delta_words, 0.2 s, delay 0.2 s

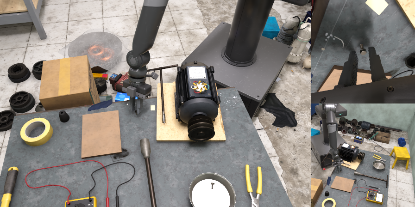R -94 841 643, -9 92 -37, 84 -13 -53, 22. Camera 871, -1 78 62, 100 1 0

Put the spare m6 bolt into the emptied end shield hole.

R left 3 up 5 near 6 tipaway 16 cw 13 tipright 6
